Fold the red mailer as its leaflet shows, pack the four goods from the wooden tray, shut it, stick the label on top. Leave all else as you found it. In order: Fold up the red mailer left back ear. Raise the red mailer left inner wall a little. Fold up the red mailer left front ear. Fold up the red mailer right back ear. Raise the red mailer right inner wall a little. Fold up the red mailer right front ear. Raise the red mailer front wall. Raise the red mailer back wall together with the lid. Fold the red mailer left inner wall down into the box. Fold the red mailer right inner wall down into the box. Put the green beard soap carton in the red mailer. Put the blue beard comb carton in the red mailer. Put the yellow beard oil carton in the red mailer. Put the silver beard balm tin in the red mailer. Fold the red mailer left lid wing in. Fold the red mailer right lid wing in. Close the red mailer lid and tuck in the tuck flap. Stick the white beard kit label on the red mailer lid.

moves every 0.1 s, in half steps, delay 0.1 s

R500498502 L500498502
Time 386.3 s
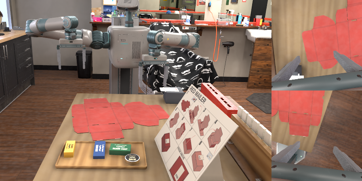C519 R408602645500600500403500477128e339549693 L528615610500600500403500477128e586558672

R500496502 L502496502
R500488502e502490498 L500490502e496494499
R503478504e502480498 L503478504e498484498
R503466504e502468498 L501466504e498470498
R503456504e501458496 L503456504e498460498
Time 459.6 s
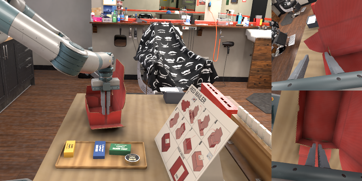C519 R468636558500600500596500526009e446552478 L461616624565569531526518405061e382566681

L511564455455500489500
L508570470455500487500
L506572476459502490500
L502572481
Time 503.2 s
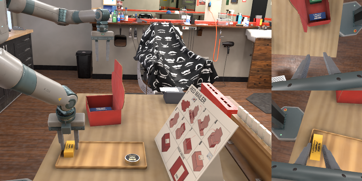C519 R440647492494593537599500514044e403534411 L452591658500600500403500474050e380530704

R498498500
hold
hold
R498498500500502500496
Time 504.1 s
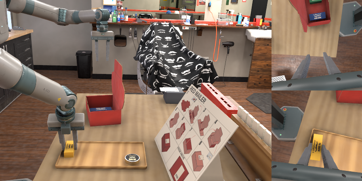C519 R440647492495593537599500514035e403534411 L452591658500600500403500474050e380530704

hold
R498498500500500500500
R498480502
R498448502
R501408514500508500500
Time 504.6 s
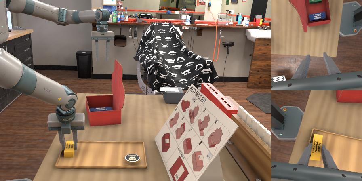C519 R440646492495593537599500513035e403534411 L452591658500600500403500474050e380530704

R507380533500522500500
R512380561500540500500
R520402590500556500500
R524432611502568500500
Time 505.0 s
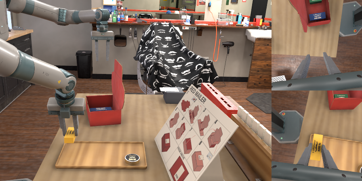C519 R441630496499593537600500503035e401527408 L452591658500600500403500474050e380530704

R529458627502574500500
R530474633502576500500
R532484640502580500500
R533486644502582500500
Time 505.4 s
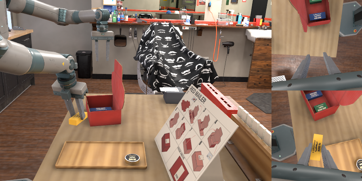C519 R445621515513593534594500465035e408537415 L452591658500600500403500474050e380530704

R533486648502586500500
R531486649500586498500e577630683
R531488649500586498500e571618702
R531486649500582498500
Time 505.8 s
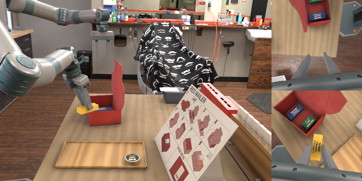C519 R451620539527593525568500426035e420558438 L452591658500600500403500474050e380530704

R528486651500570500500
R527488656500552500500
R526494660502530500500
R525504656502514498500e524514671
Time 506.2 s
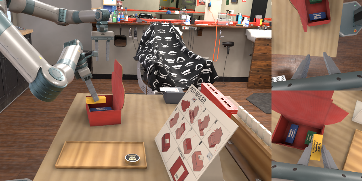C519 R457618564535593512532500405035e429573473 L452591658500600500403500474050e380530704

R519526627
R513542587
R507540546
hold
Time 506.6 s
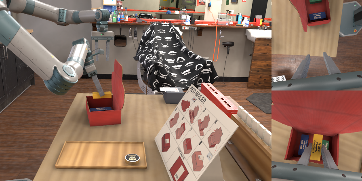C519 R461621587536593509526499403035e432576497 L452591658500600500403500474050e380530704

hold
hold
R497500496
hold
